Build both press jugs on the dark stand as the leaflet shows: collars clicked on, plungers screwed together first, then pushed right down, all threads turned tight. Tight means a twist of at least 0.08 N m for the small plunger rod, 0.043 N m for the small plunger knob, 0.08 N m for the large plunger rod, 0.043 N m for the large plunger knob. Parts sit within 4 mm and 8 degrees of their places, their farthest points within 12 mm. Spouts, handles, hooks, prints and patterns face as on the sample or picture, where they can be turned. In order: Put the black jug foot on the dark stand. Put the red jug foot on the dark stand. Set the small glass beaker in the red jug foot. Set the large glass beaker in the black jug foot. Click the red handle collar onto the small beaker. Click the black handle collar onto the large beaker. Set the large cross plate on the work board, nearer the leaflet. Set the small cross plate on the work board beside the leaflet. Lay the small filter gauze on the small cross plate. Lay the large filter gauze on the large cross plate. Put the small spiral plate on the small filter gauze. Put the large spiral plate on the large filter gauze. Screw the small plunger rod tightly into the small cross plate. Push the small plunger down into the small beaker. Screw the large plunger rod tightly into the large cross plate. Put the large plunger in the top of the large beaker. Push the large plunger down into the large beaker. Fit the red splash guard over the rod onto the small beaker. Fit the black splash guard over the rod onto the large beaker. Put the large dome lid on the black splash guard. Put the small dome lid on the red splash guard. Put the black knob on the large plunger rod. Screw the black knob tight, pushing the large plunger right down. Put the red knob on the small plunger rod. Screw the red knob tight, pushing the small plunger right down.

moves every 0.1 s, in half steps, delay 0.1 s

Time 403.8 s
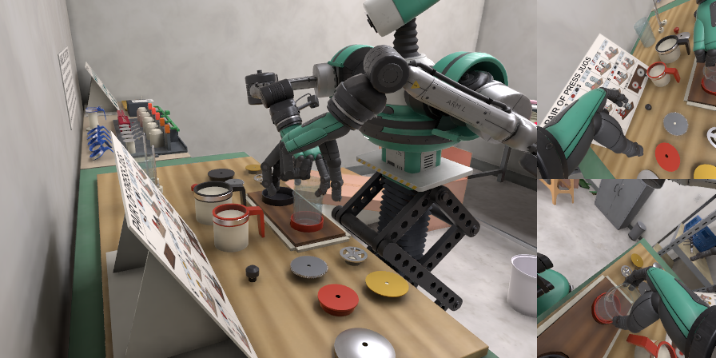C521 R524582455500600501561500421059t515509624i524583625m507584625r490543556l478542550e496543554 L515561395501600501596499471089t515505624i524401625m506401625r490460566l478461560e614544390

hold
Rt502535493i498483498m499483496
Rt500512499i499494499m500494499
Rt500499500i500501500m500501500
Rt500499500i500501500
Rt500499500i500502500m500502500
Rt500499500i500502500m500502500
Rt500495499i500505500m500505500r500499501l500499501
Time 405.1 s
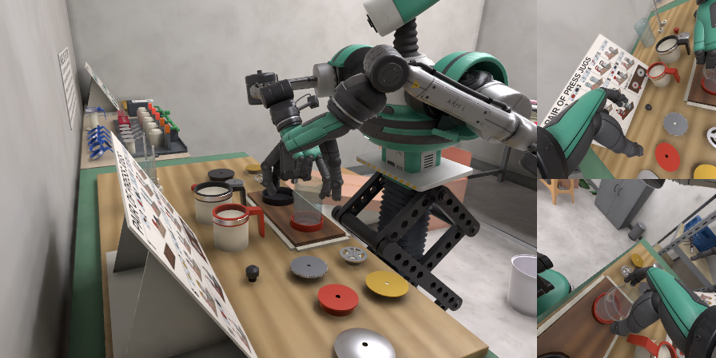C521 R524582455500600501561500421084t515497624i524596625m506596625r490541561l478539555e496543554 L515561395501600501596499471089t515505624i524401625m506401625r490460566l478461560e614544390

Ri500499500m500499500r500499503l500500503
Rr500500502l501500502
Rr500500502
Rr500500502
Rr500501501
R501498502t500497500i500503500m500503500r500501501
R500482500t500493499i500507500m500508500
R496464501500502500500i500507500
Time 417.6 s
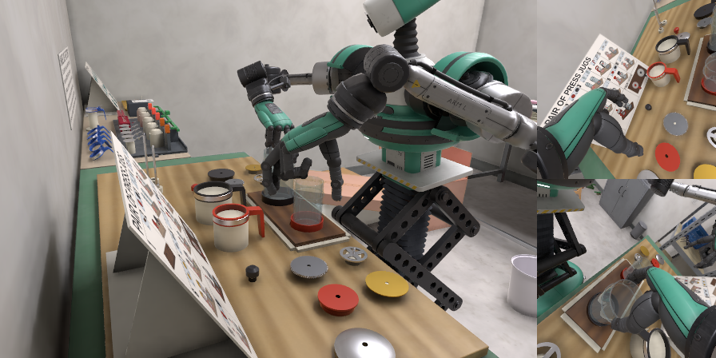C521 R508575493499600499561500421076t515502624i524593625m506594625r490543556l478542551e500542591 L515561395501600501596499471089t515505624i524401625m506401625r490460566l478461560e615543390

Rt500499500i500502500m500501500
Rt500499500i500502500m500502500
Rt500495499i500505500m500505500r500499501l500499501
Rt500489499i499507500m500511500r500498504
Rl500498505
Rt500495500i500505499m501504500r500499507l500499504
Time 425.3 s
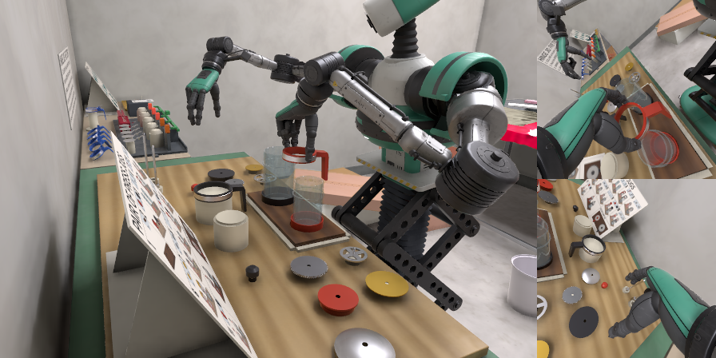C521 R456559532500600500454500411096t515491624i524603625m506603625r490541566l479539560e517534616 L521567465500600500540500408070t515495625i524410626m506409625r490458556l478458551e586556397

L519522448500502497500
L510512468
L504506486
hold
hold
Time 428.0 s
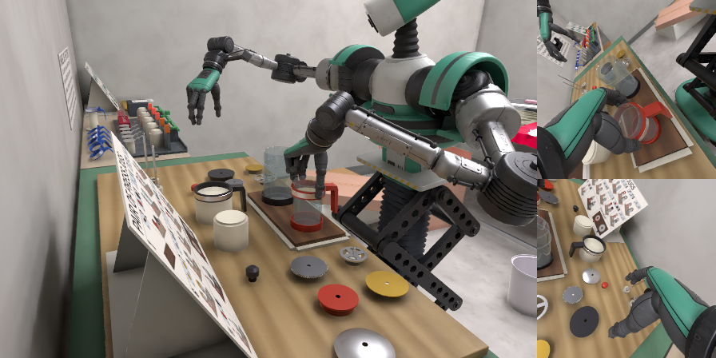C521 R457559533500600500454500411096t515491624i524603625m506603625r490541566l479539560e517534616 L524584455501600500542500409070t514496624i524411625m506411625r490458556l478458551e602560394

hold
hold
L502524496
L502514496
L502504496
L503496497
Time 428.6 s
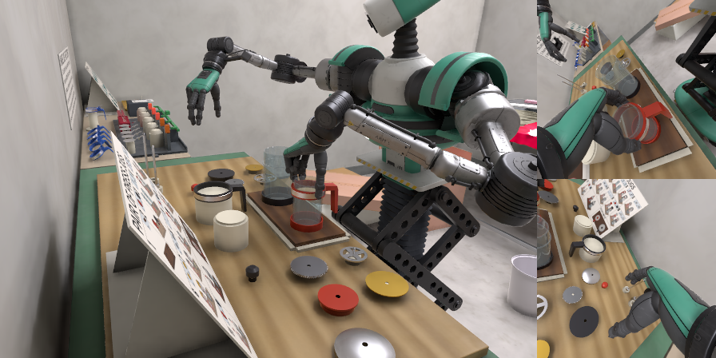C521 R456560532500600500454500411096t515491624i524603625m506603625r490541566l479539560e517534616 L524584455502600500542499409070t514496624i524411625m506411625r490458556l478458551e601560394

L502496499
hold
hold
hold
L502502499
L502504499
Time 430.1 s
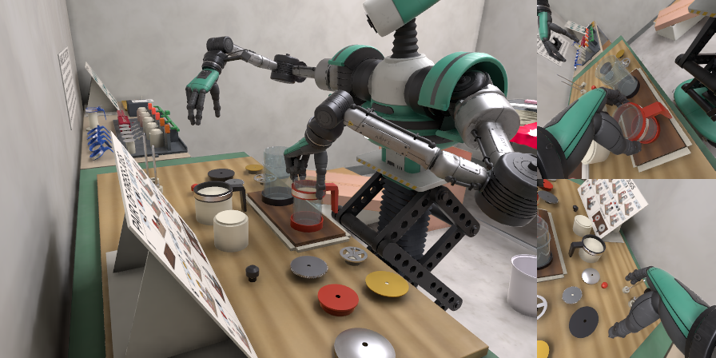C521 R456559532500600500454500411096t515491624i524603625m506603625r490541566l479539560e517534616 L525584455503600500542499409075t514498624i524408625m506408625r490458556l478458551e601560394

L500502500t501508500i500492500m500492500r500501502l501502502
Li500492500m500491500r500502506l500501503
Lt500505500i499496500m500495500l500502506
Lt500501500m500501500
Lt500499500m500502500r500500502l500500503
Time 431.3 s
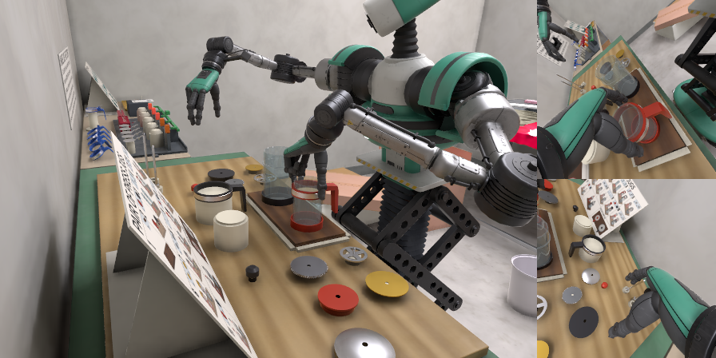C521 R456559532500600500454500411096t515491624i524603625m506603625r490541566l479539560e517534616 L525583455503600500542498409095t515508624i524398625m506398625r490460566l478461559e601560394

L481448505
L456454513
L426476523501502502500
L405494530
L398500531
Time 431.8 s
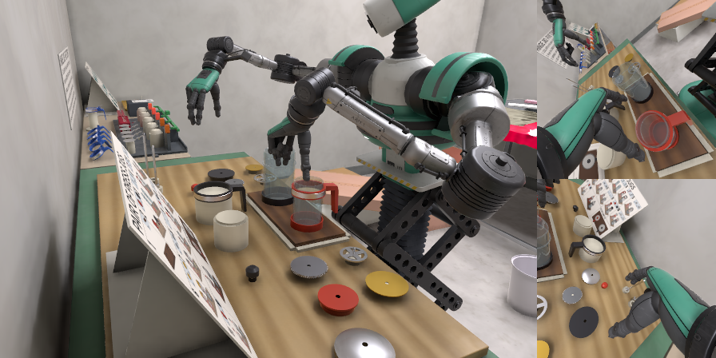C521 R456559532500600500454500411096t515491624i524603625m506603625r490541566l479539560e517534616 L513574458503600500541499409096t515512623i523396625m506394625r490460566l478461559e588558397

L398500531500502503500
L401500531
L401506531500502503500
L402516530
L408530527501502504500
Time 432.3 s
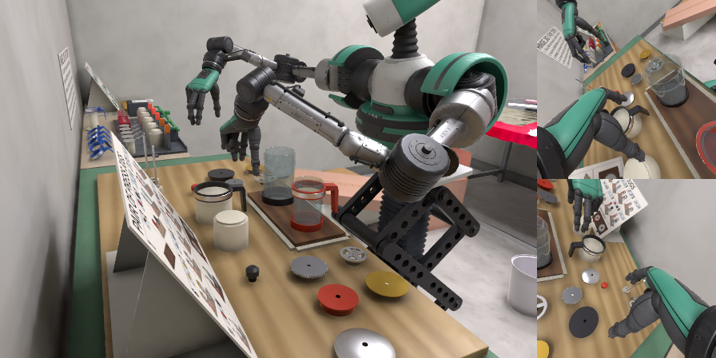C521 R456559532500600500454500411096t515491624i524603625m506603625r490541566l479539560e517534616 L486575467502600500540499408096t515512623i523396625m506394625r490460566l478461559e565556411

L417542525
L433544520
L453536513
L474522506501500502500
L488510502
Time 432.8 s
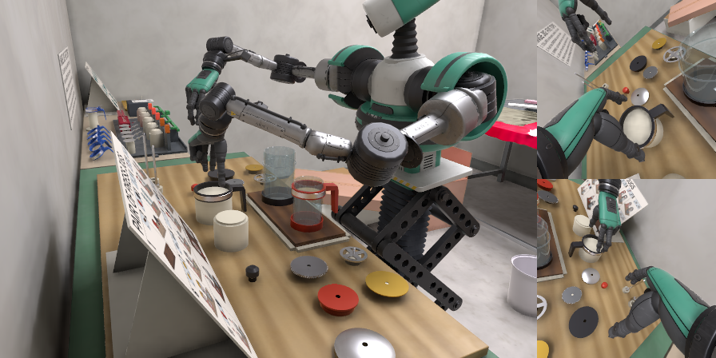C521 R456559532500600500454500411096t515491624i524603625m506603625r490541566l479539560e517534616 L468584472501600500539500408096t515512623i523396625m506394625r490460566l478461559e552555425

L497502500
hold
hold
L502516499
L502532499
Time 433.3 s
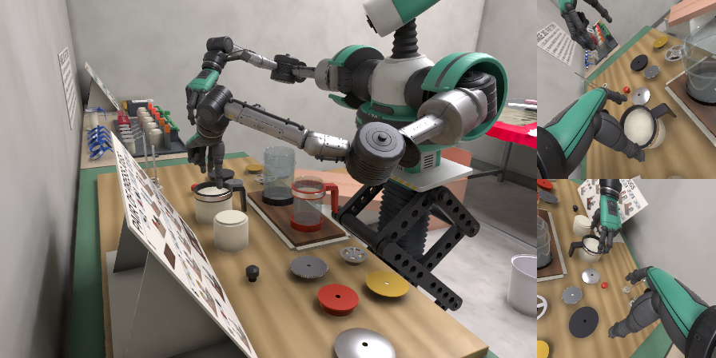C521 R456559532500600500454500411096t515491624i524603625m506603625r490541566l479539560e517534616 L467585472501600501539500408096t515512623i523396625m506394625r490460566l478461559e551555426

L502538499
L502532499498500501500
L500518500
hold
L500498500
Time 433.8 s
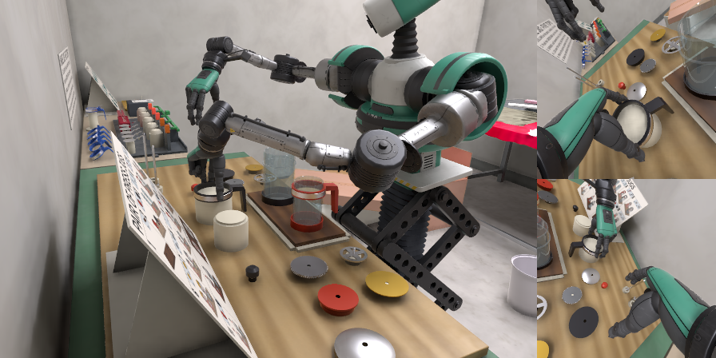C521 R456559532500600500454500411096t515491624i524603625m506603625r490541566l479539560e517534616 L468593472500600500539500408096t515512623i523396625m506394625r490460566l478461559e553559426

hold
Lt500498501i500502500m500503500
Lt500496501i500504500m500505500
Lt500496501i500503500m500506500
Li501496499m500506500
Lt500499501m500506501
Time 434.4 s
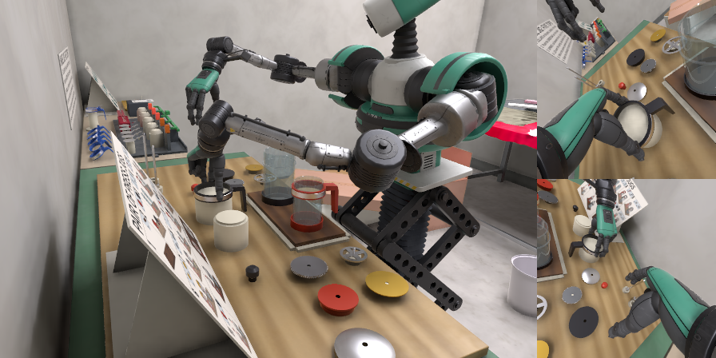C521 R456559532500600500454500411096t515491624i524603625m506603625r490541566l479539560e517534616 L467592472500600500539500408095t514511623i523400626m506400625r490460566l478461559e553559426

Lm500506500
Lt500492502i500501500m500504500
Lt501473504i499511503m500511500r500500498l501500498
Lt501456502i499520504m500520499r500500497
Lt501452499i499521503m500525497l501500497
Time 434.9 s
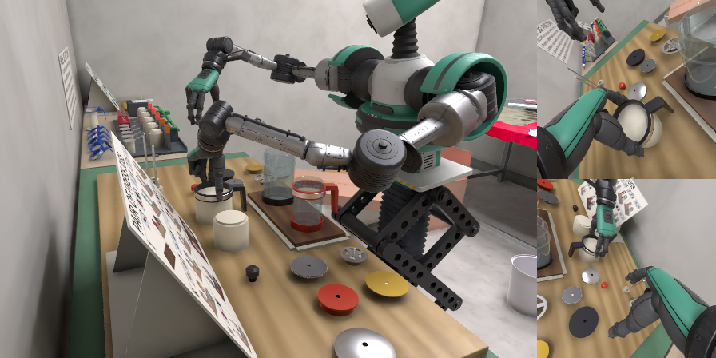C521 R456559532500600500454500411096t515491624i524603625m506603625r490541566l479539560e517534616 L467592472500600500539500408090t515506625i524400626m506402625r490460565l479461559e553559426

Li498522503m500526497r500500497
Lr500500497l500500498
Lr500500497l500500498
Lr500500497l500500498
hold
L500498500r500499497l500499498
L500484500
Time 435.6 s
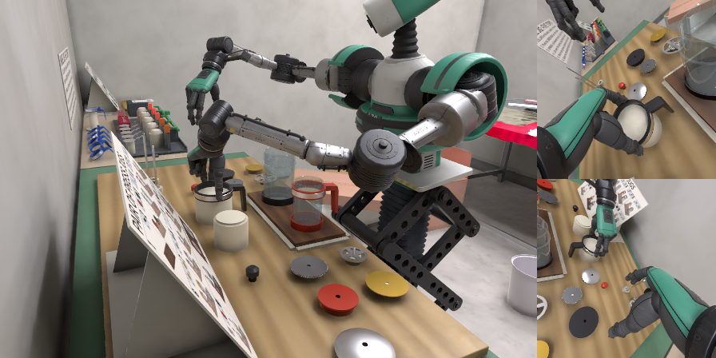C521 R456559532500600500454500411096t515491624i524603625m506603625r490541566l479539560e517534616 L468592472500600500539500408088t514505625i524401626m506402625r491460559l479461554e553558426

L500466500e496478495
L501446502r499499499l500499498
L503432500
L510426497
L519424489r500499499l500499499
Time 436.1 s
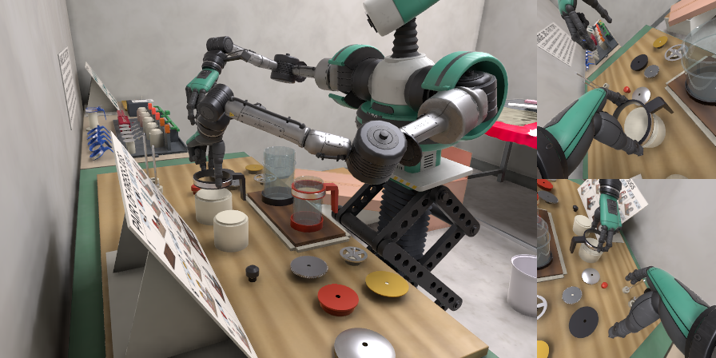C521 R456559532500600500454500411096t515491624i524603625m506603625r490541566l479539560e517534616 L468582472500600500539500408088t514504625i524401626m506402625r490459557l478459551e551553425

L543428474
L566430463
L580436465
L585442473
L591460500e546502452
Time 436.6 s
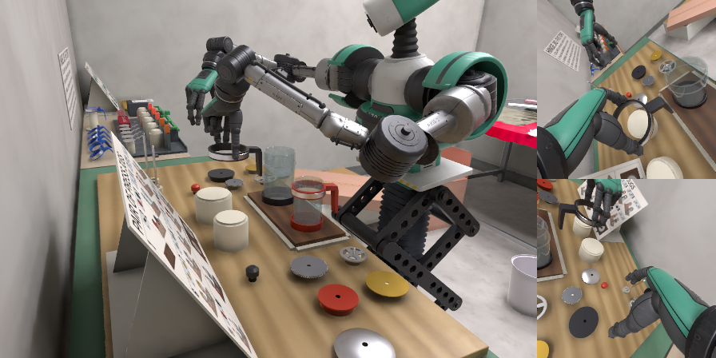C521 R456559532500600500454500411096t515491624i524603625m506603625r490541566l479539560e517534616 L480563465500600500539500408088t514504625i524401626m506402625r490458556l478458551e558550415

L597480526e546508459
L600494542
L596498550
L583508561
L563516572
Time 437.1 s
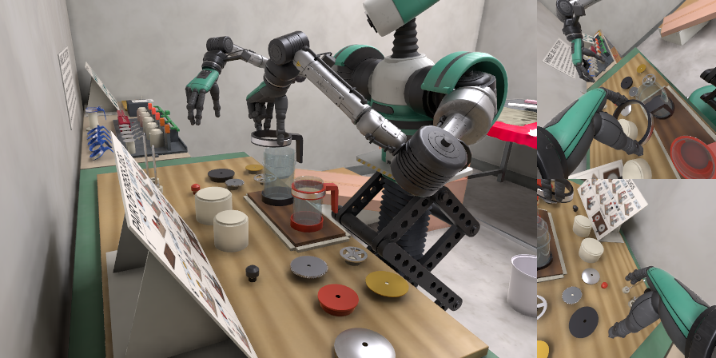C521 R456559532500600500454500411096t515491624i524603625m506603625r490541566l479539560e517534616 L505558471500600500539500408088t514504625i524401626m506402625r490458556l478458551e569552405

L524528579t501455499r500499500
L487532578
L474528563
L481518542
L490508519
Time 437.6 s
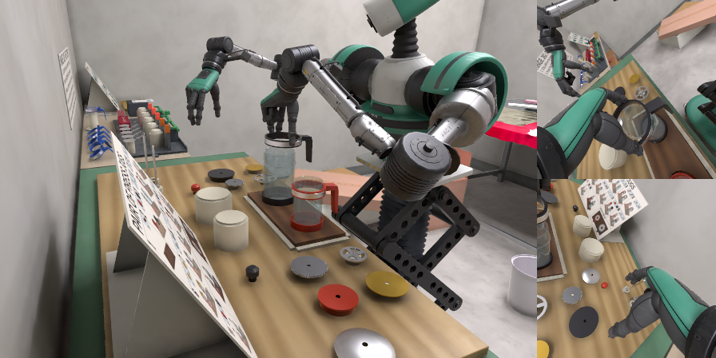C521 R456560532500600500454500411096t515491624i524603625m506603625r490541566l479539560e517534616 L510564490501600500539500408088t514505625i524401626m506402625r490457556l478458551e564556411

L497502505
hold
hold
L502508499502502499500
L500516497500504497500
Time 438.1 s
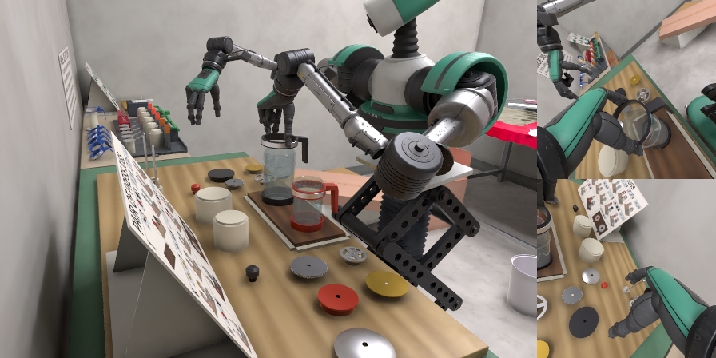C521 R456559532500600500454500411096t515491624i524603625m506603625r490541566l479539560e517534616 L509565493500600500539500408088t514505625i524401626m506402625r490457556l478458551e563556413

L500520497
L500520497500502497500
L502518499
L500514500
hold
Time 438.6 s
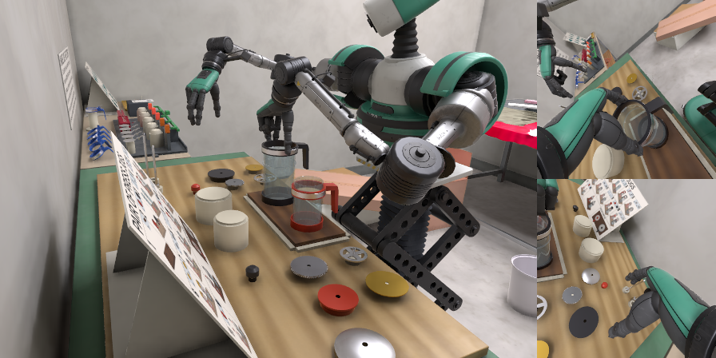C521 R456559532500600500454500411096t515491624i524603625m506603625r490541566l479539560e517534616 L509570492503600501537500407088t514505625i524401626m506402625r490457556l478458551e564559412

hold
hold
L500510500
L500522500
L500528500t502456500m501526498
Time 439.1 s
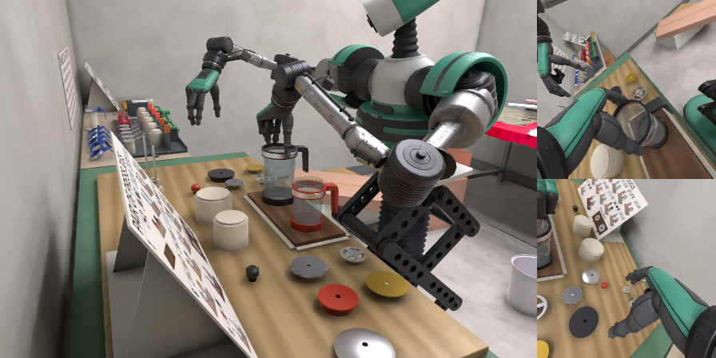C521 R456559532500600500454500411096t515491624i524603625m506603625r490541566l479539560e517534616 L509573492503600501537500407088t514505625i524401626m506402625r490457556l478458551e564560412

L500528500
L502526499
L502520499
L502524499
L500530500
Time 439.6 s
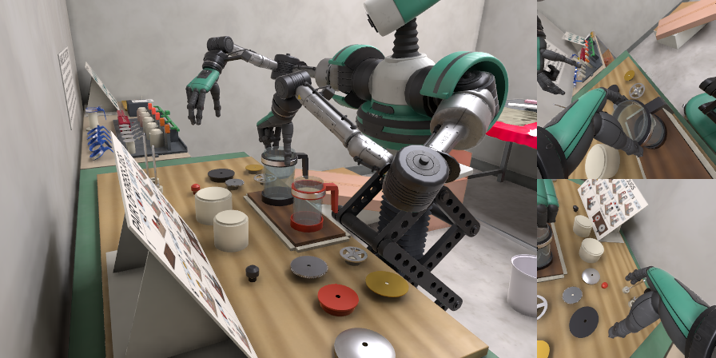C521 R456559532500600500454500411096t515491624i524603625m506603625r490541566l479539560e517534616 L509577493502600501537501407088t514506625i524402627m506403625r490457556l478458551e566562412

L499536498t503452499m500523498
L500540497
L500538497
hold
hold
L500530497
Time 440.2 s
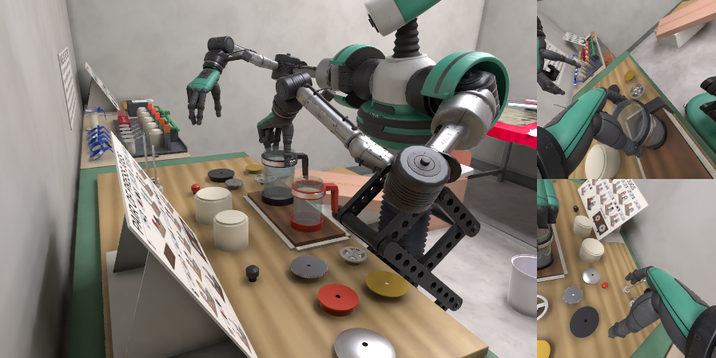C521 R457559532500600500454500411096t515491624i524603625m506603625r490541566l479539560e517534616 L509578493501600501537501407088t513506625i524402627m506403625r490457556l478458551e567563412

L500524497
L499516498
L500508497
L500500497e499492496
L502496499
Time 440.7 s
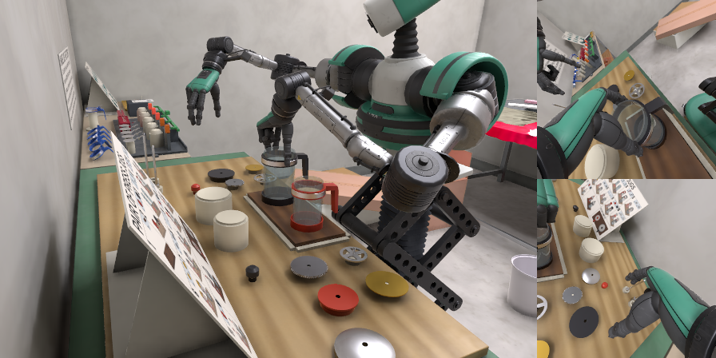C521 R456559532500600500454500411096t515491624i524603625m506603625r490541566l479539560e517534616 L509577493502600501536500407088t514505625i524402627m506403625r490457556l478458551e566562412

L500496500
hold
hold
L502496499
hold
L500500500
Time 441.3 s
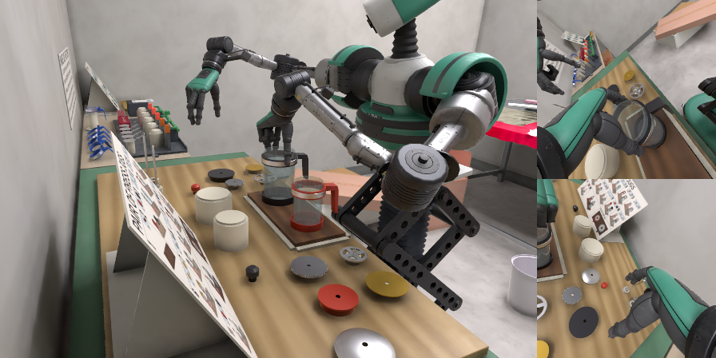C521 R456559532500600500454500411096t515491624i524603625m506603625r490541566l479539560e517534616 L509577492503600501537500407088t514505625i524402627m506403625r490457556l478458551e566561412

L500504500
hold
L502504499
hold
hold
Lt501476503i499510502m500512500
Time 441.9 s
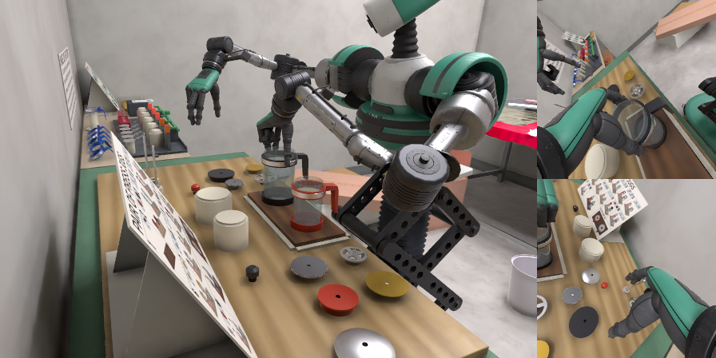C521 R456559532500600500454500411096t515491624i524603625m506603625r490541566l479539560e517534616 L509577492502600501537500407091t514507624i524401626m506402625r490457556l478458551e566562412

Lt499500500i500501500m500501500
Lt500501500i500499500m500499500
L500504500t500501500i500499500m500499500
Lt500501500i500499500m500498500
Lm500498500
Lt500501500m500497500
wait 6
Lt500499500
Li499501500
hold
hold
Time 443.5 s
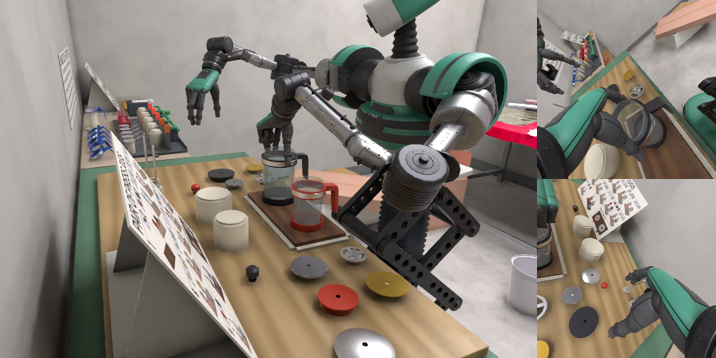C521 R456559532500600500454500411096t515491624i524603625m506603625r490541566l479539560e517534616 L509578492503600501536500407096t514511623i524399626m506398625r490457556l478458551e566562412

Lt501498501
hold
Lt501498500
Li500501501
hold
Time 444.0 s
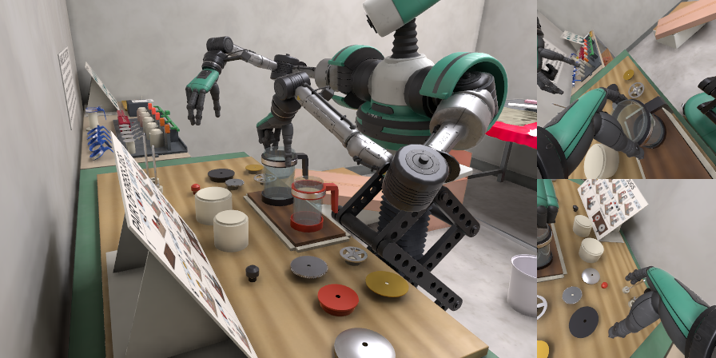C521 R456559532500600500454500411096t515491624i524603625m506603625r490541566l479539560e517534616 L509578492503600501536500407095t514509624i523399626m506398625r490457556l478458551e566562412

Lt500501500
hold
Lt499500500i501501500
Li501500500
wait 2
Li500499499
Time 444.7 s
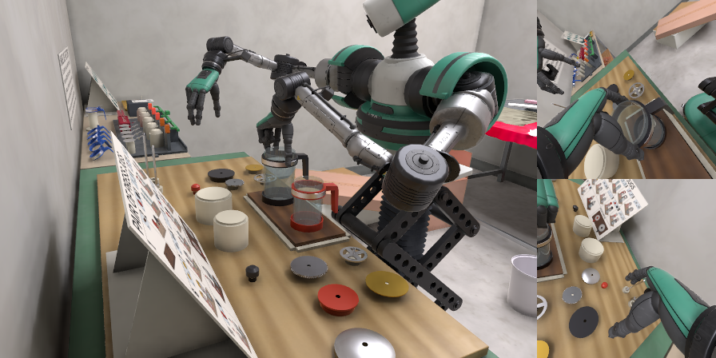C521 R456559532500600500454500411096t515491624i524603625m506603625r490541566l479539560e517534616 L509578492503600501537500407096t514510623i524400626m506398625r490457556l478458551e566562412

hold
Lt500498500i500498499
Lt500496500
Lt500495501
Lt500495501
Lt500497501
Li500498499
hold
hold
Li500497499
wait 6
Li500499499
hold
hold
hold
hold
hold
Li500497498
hold
Li500496498
hold
Li501495497
hold
hold
hold
Li500495497
Lt498499501i500497499m498496500
Li500497499
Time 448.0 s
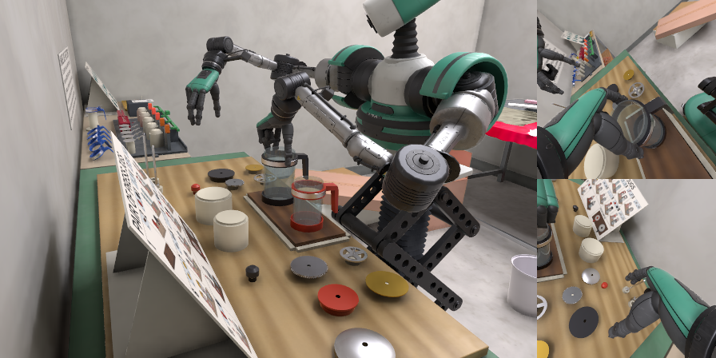C521 R456559532500600500454500411096t515491624i524603625m506603625r490541566l479539560e517534616 L509578492503600501537500407095t514508623i524397625m506398625r490457556l478458551e566562412

Lt498499501i501496499m499496500
Lt497505498i500497499m500497499
Lt497508497i500499500m500497500
Lt497506498i500502501
Lt500503499i499501500
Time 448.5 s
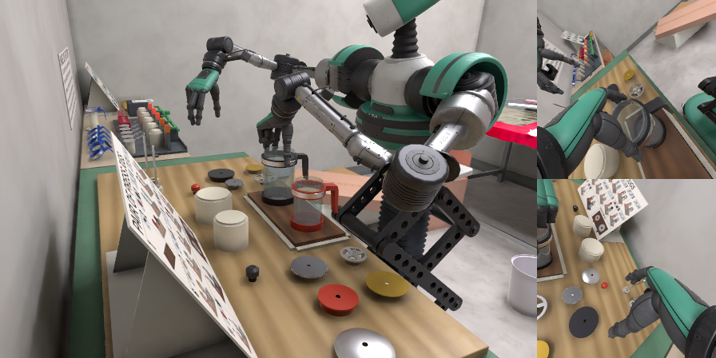C521 R456559532500600500454500411096t515491624i524603625m506603625r490541566l479539560e517534616 L509578492503600501537500407096t510513622i524394624m504392625r490457556l478458551e566562412

Lt502500501i498499500m500499500
Lt503498501
Li498498499
Li499498500
Li499500500
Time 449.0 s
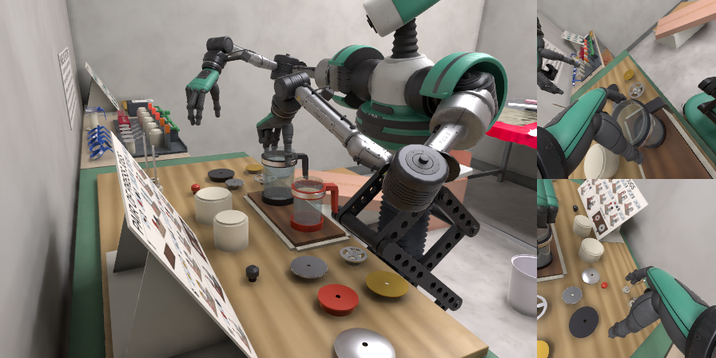C521 R456559532500600500454500411096t515491624i524603625m506603625r490541566l479539560e517534616 L509578492503600501536500407096t512514622i522395624m504390625r490457556l478458551e566562412

Lt500499501
R506502501500498500500t500507501i500494500m500495500 L500492500i500499500
R514512498500492500500 L500476500i500498499
R530524498500484500500i500495500m500495500 L502460493500498500500i500498499
R546540498500474500500t500504500 L503446482500494500500t500501500
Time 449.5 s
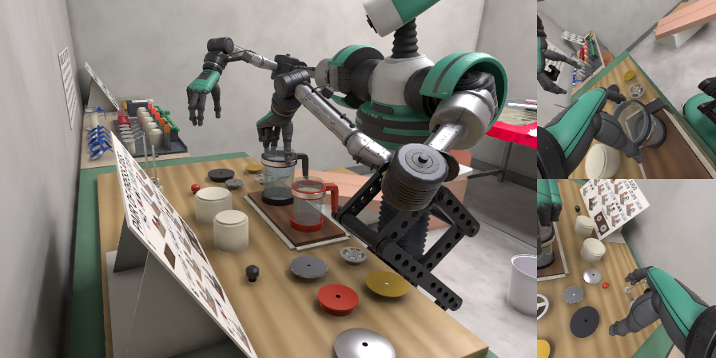C521 R457561532500600500456500410087t515496624i524597625m506599625r490541566l479539560e517534617 L509576492503600501536500407096t512513622i521394624m504390625r490457556l478458551e566561412

R560552497500466500500t500512501i500495501m500494500r500500498l500500498 L504450458500488500500i500502501
R571562495499460498500t499500500i500499500m500498500r500499500l500499500 L505470425498480501500t500501500i500502501
R579568494499456498500t500497500 L508488400498474501500t500499500
R580570496500454500500r500500501l500500501 L508494391500472500500t500499500i500498499
R580570496500454500500 L508492391500472500500
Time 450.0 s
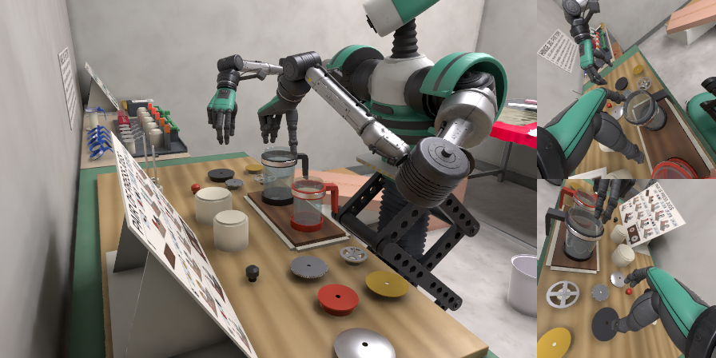C521 R474575531500600500487500401079t515501625i524594625m506595625r490540566l479538559e523536622 L510566477502600500549500413096t512513622i521395625m504390625r490457556l478458551e573557404

R580570496500454500500 L507492393500472500500t500499501
R576566497499456498500 L508492394500472500500i500498500
R567560496500460497500 L507492393497472500500e571478469
R554548496500468500500 L507494393497472500500t500501500i500498499
R540534498500478500500 L507492393498472501500t500501500i500501500
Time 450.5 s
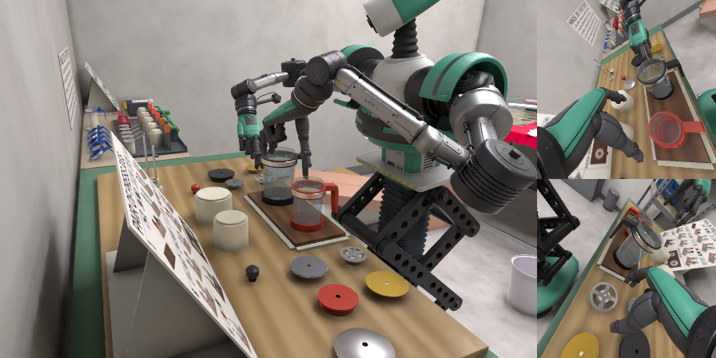C521 R494593530500600500528500404082t515498625i524595625m506595625r490540566l479539560e526539624 L512565449501600501570500429096t512512623i521395624m504390625r490457556l478458551e593553394

R524520498500488500500 L507494393500472500500
R512508498500494500500 L506492396500472500500
L507492393499472498500i500502501
L507492393497472500500
L508494397498472501500
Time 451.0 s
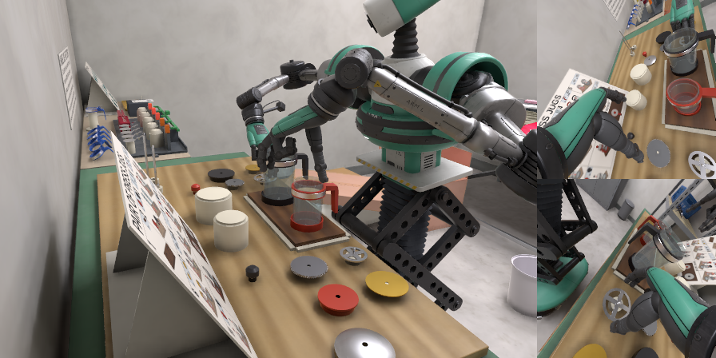C521 R500598530499600500539500408082t515498625i524595625m506595625r490540566l479539560e525540624 L513563420501600501586500450096t512513623i521396624m504390625r490457556l478458551e608548391

L506494404500474500500i500499500
L504494418500478500500i500498499
L502494441497484500500i500497499
L503496466497492500500
L501498486i500498500
